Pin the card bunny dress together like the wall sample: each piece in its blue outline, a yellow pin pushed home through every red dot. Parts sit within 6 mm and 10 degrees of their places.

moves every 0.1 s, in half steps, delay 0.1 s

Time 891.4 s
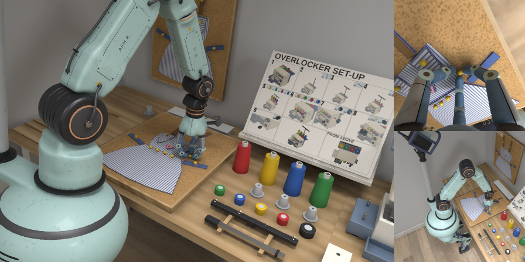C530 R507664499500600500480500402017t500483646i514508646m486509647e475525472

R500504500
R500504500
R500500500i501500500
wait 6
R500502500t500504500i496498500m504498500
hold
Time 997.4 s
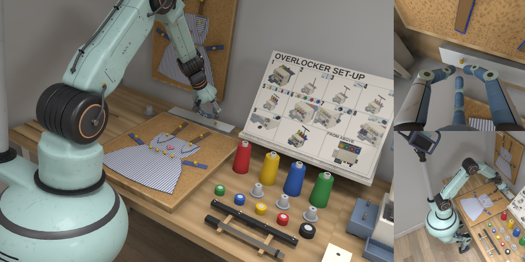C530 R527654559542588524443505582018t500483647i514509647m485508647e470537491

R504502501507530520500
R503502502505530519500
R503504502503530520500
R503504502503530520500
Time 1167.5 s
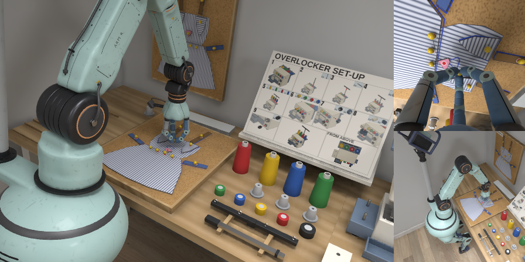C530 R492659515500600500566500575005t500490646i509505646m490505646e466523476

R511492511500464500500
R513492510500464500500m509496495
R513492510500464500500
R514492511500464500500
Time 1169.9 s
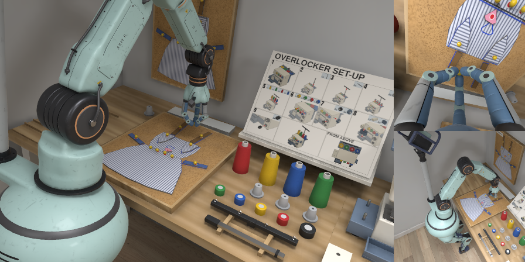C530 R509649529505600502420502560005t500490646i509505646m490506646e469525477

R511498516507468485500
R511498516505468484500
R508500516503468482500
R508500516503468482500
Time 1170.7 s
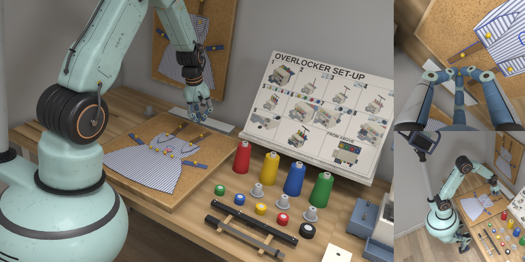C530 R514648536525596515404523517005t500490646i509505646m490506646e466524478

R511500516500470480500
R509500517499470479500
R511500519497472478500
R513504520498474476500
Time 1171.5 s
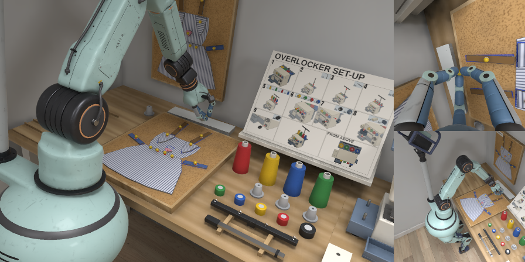C530 R519650545549582528419555480005t500490646i509505646m490506646e465528483

R515516529506486466500
R515520529510488465500
R517522531510490465500
R517524531511492466500
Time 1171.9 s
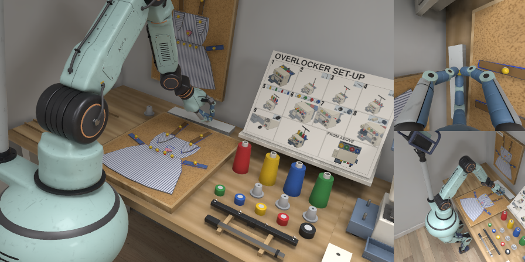C530 R523653551564567537437574476005t500490646i509505646m490506646e466536492

R517526531511492466500
R515526529510494465500
R515526527510496465500
R513524520508496473500
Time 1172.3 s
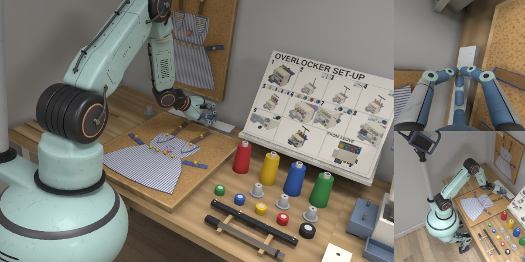C530 R527658558577545545460589479005t500490646i509505646m490506646e468550502

R509522515506496482500
R505512506503498490500
hold
hold
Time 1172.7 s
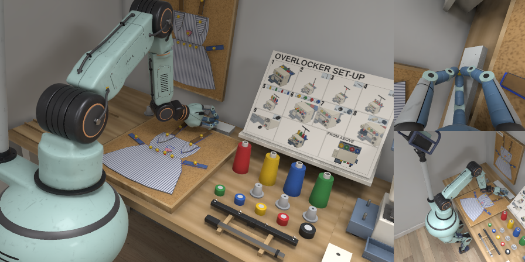C530 R529661561581534548471594482005t500490646i509505646m490506646e469557506

R498502499
R498504499
Rt500505498i490496495m508495496
hold
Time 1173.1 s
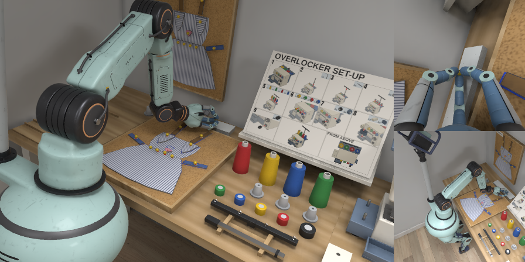C530 R528662560581534548471594482005t500490646i509505646m490506646e469557506

hold
hold
hold
R500502500
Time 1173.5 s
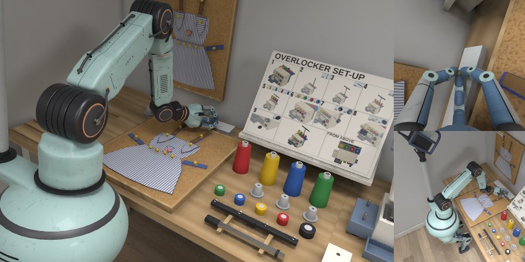C530 R528662560581534548471594482006t500489646i508505646m490505646e469557506

hold
hold
R500502500
Rt500506497i492496495m509496495
hold
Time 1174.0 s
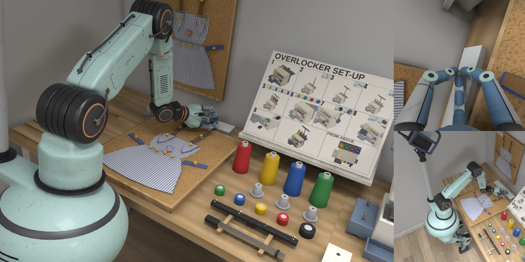C530 R528662560581534548471594482005t500489647i508505646m490505646e469558506

hold
R500502500
hold
R500500500
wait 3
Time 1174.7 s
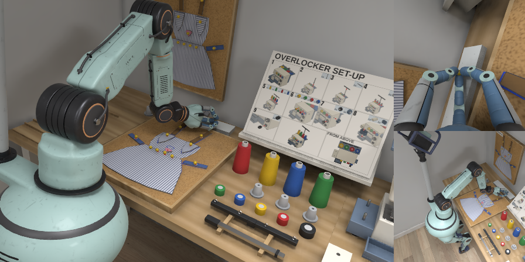C530 R528662560581534548471594482005t500489646i509505646m490505646e469558506

hold
hold
hold
R502502501
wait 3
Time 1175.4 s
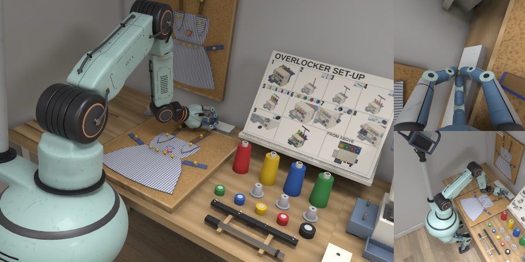C530 R529662561581534548471594482005t500489646i509505646m490505646e469558506

hold
hold
Ri493496496
R502500501
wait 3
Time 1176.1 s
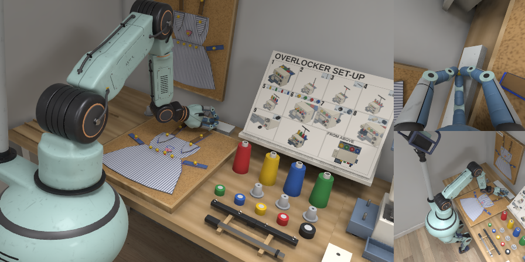C530 R529662561581534548471594482005t500489646i509505646m490505646e469558506

hold
hold
hold
hold
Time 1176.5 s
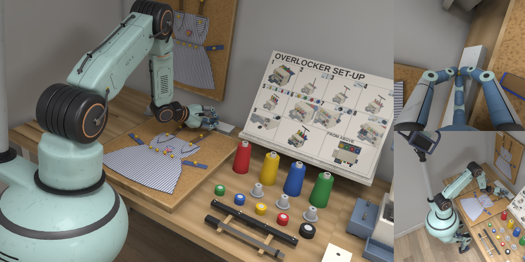C530 R529662561581534548471594482005t500489646i509505646m490505646e469558506

hold
hold
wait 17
R498500499
hold
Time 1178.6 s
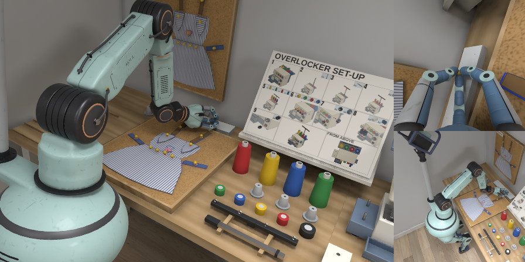C530 R529662561581534548471594482005t500489646i509505646m490505646e469558506

hold
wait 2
Rt500507496
hold
hold
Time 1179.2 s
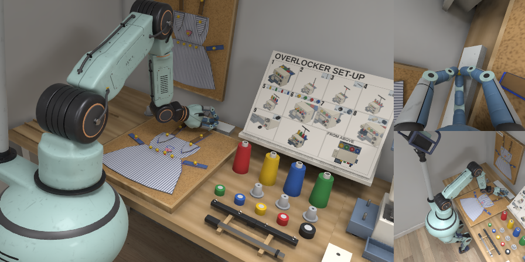C530 R529662561581534548471594482005t500490646i509505646m490505646e469558506

R499502502
hold
hold
hold
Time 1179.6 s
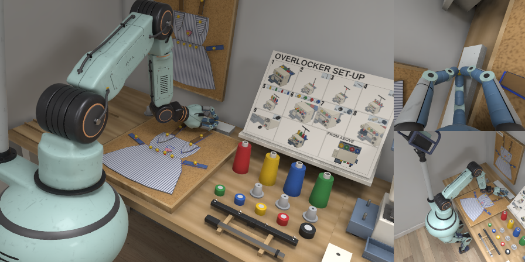C530 R528663561581534548471594482005t500490646i509505646m490506646e469558506

hold
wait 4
R500500497
hold
R498500499
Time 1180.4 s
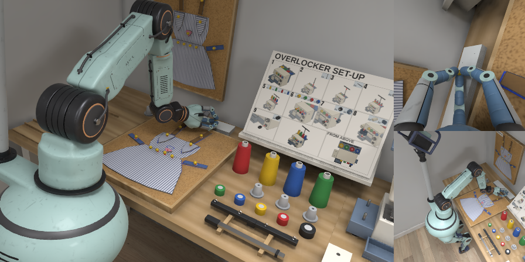C530 R528663560581534548471594482005t500490646i509505646m490506646e469558506

hold
hold
hold
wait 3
R500502500
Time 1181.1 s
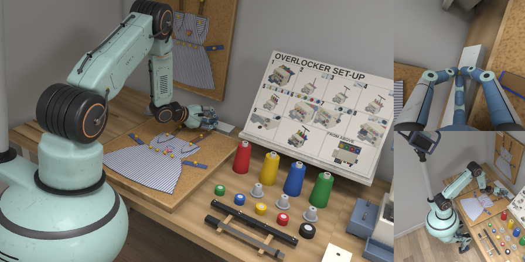C530 R528663560581534548471594482005t500490646i509505646m490506646e469558506

hold
Rt500506498i492497497
R500502500
hold
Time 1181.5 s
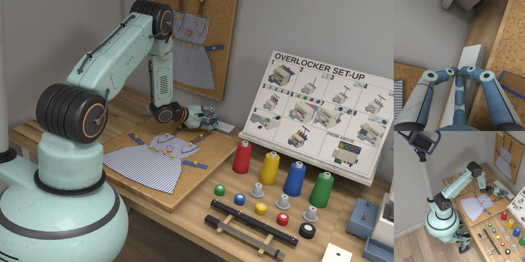C530 R528663560581534548471594482005t500490646i509506647m491506646e469558506

R500502500
hold
hold
Rt500506497i491496495m508495495
hold
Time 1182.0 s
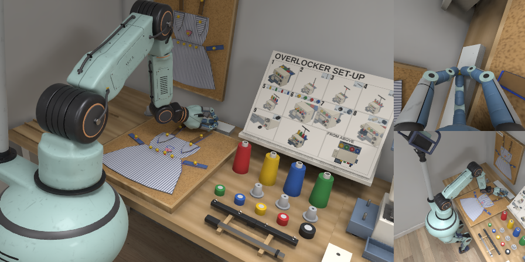C530 R528663560581534548471594482005t500490646i509506647m491506646e469558506

hold
hold
R500502500500500503500
hold
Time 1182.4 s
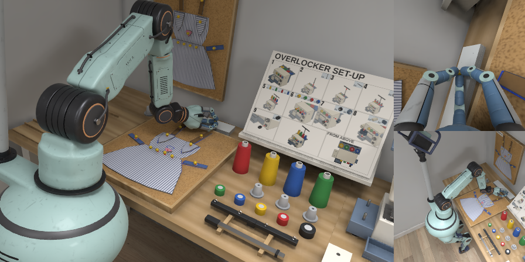C530 R528663560581535548471594482005t500490646i509506647m491506646e469558506

R500502500
R499502502498500503500
R499502502496500505500
R500502500498500506500
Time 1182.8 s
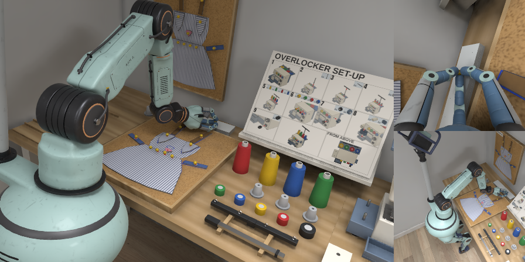C530 R528664561580537548468593481005t500490646i509506647m491506645e469558506

R500502500497500508500t500505497i493497496m506496497
R500500500495500506500t500504498i494497497m504497498
R500500500498500503500
hold
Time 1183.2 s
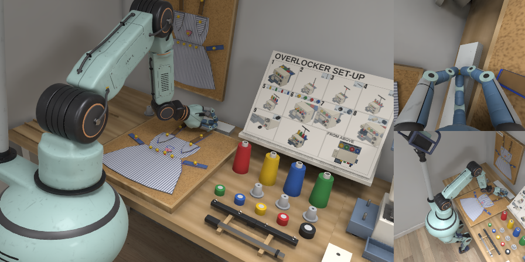C530 R528664560578541546464591479005t500490646i509506647m491505645e469556505

hold
Rt500502499i497499499m502499499
R500498500t500501500i499500500m501500500
Rt500498500i502501500m498501500
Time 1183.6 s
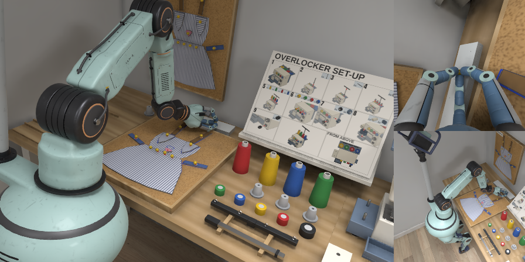C530 R528664560578542547464591479005t500489646i509506647m491506645e469556505

R498498499t500496500i504502500m496502500
R491494495t500493500i506503499m494503500
R486484492
R483468489
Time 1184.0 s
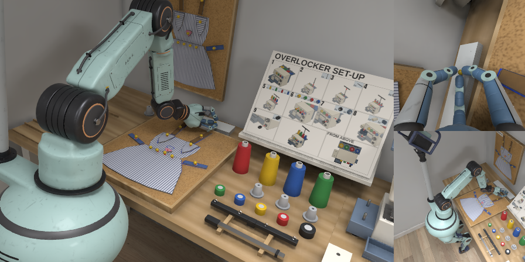C530 R527663560578542547464591479015t500484647i513508646m487508646e468554504

R483454489502500501500t500499500i501500500m499500501
R485448491505504506500t500501500
R488450493507508513500t500501500
R494468498513512520500
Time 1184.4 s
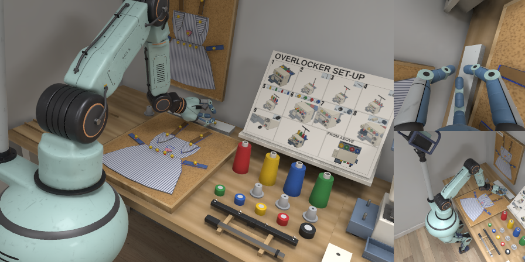C530 R523653557577543546461590482019t500483647i515509646m485509647e464543499

R502488501516514525500
R506500502518516526500
R506502502518518526500
R503502502518518526500
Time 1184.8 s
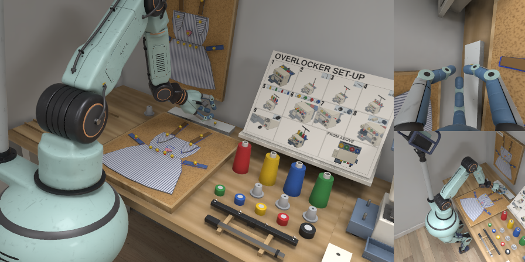C530 R523651557574552544444583497018t500483647i515509646m485509647e464539496

R503502502516518528500
R503502502515518527500
R503502502514518524500
R504502501516520525500
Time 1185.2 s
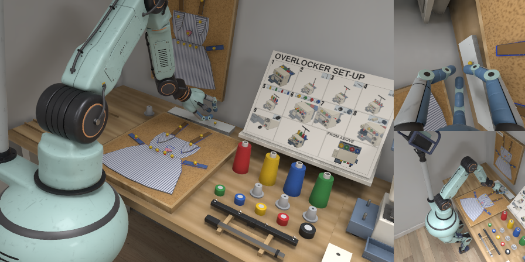C530 R524652558568561541429569516018t500483647i515509646m485509647e465537493

R506502502515522527500
R505502504513522525500
R503502502512522524500
R504502501512522524500
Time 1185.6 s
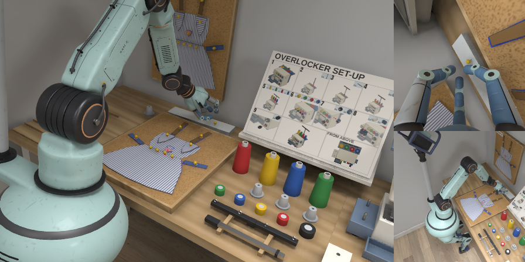C530 R525652558562569537422552535018t500483647i515509646m485509647e466536492

R504502501512524524500
R504502501513526523500
R503502502513524523500
R503502502510524523500
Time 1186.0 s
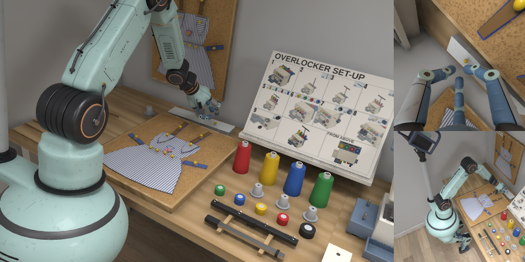C530 R525653559556576533423534553018t500483647i515509646m485509647e467536491

R504502501509526522500
R504504501510528523500
R503504502510528523500
R503502502509526522500
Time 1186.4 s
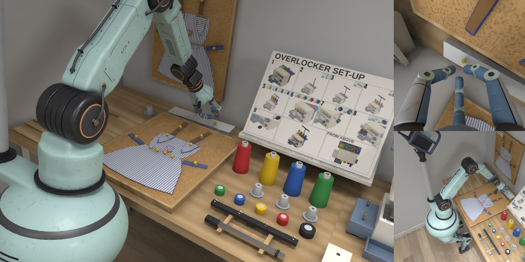C530 R526654559548583529431516570018t500483647i515509646m485509647e469536491

R503502502507528520500
R504504501506530522500
R504504501506530522500
R503502502505528519500
